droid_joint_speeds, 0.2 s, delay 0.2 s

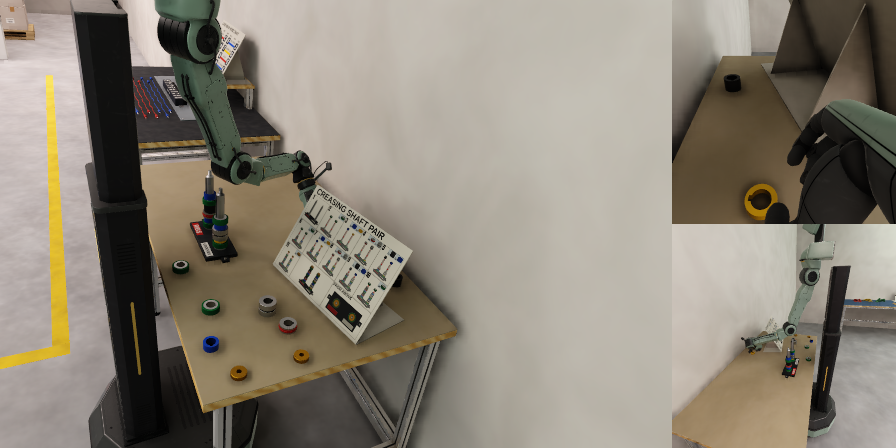R joints -28 16 66 -45 -97 154, 577 57 48, 48 -21 -85, -41 -91 0, 29, tips 22 23 129, 22 89 131, 8 52 89, -14 48 80. Torso joints 787. Base. Camera -196 -1227 947, 45 73 -51, 88 -45 13

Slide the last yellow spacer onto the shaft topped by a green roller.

[0.10, 0.27, -0.73, -0.03, 0.40, 0.26, 0.75, 0.000, 0.000, 0.000, 0.000, 0.000, 0.000, 0.000, 0.000, 0.000, 0.000, 0.000, 0.000, 0.000, 0.000, 0.000, 0.00]
